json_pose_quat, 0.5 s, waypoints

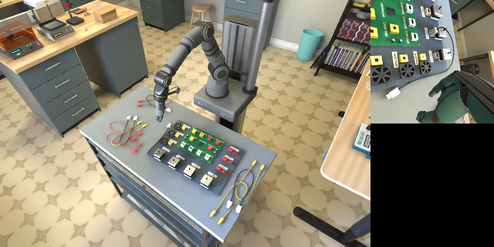R 486 -69 963, -22 -40 -89, 81 44 -39, 20, tips 13 17 104, 13 62 105, 6 37 62. Base. Camera 1009 553 1758, -51 -45 -73, -62 78 -5
{"arm": {"position": [0.486, -0.069, 0.963], "rotation": [0.003, 0.477, 0.847, -0.233], "gripper": 0.020, "thumb": [0.013, 0.017, 0.104], "index": [0.013, 0.062, 0.105], "middle": [0.006, 0.037, 0.062]}, "base": [0.000, 0.000, 0.000]}

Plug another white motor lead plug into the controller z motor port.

{"arm": {"position": [0.492, -0.055, 0.955], "rotation": [-0.074, 0.688, 0.651, -0.311], "thumb": [0.013, 0.017, 0.105], "middle": [0.006, 0.036, 0.061]}}
